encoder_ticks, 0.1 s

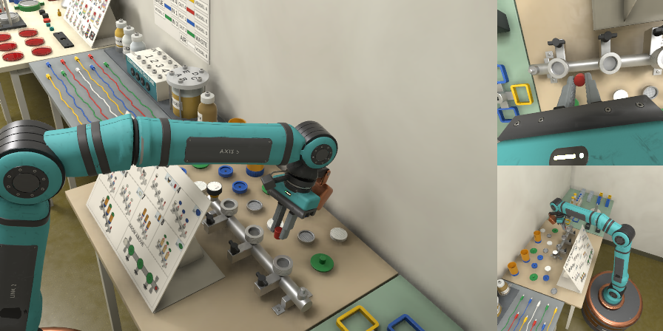R joints 63 11 89 -7 97 -24, 333 -585 136, -24 19 -95, 62 79 0, 19. Base. Camera -437 -614 901, 79 12 -61, 19 -98 5
2760,2170,3056,1966,3150,1770,19,0,0,2048

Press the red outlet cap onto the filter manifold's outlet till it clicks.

2864,2199,3011,2024,3183,1965,9,0,0,2048
